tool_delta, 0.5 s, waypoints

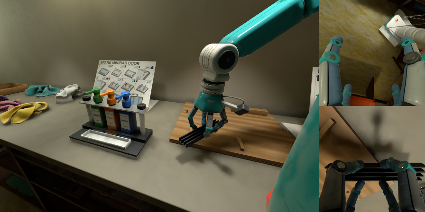R 149 227 347, 2 100 6, -98 1 20, 44, tips 0 -29 123, 29 0 123, 0 29 123, -30 0 123. L -403 -103 -119, 0 100 0, 70 0 71, 126, tips 0 73 123, 73 0 123, 0 -73 123, -73 0 123. Base. Head -46 23. Camera 1114, 0 39 92, 100 0 0

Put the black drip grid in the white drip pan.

R595677499500495553485t500510496i484500494m500484494r515500495 L500500500 B500500500 E501500
